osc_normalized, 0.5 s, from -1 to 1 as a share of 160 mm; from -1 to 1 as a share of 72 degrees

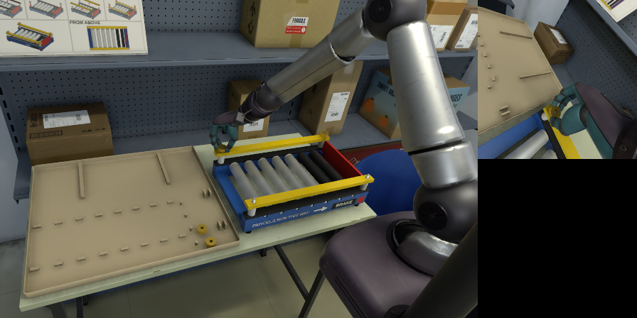R 608 184 127, 0 1 -100, 83 56 0, 18, tips 14 32 124, 24 65 125, 5 64 125, -10 43 56, -22 42 51. Base. Camera -156 539 710, 71 -38 -59, -39 -91 13

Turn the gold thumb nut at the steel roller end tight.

[-0.006, -0.001, -0.010, -0.007, 0.004, -0.352, 0.95, 0.006, 0.002, 0.000, 0.000, 0.000, 0.000, 0.000, 0.000, 0.000, 0.000, 0.000, 0.000, 0.000, 0.000, 0.000, 0.000, 0.000, 0.000]
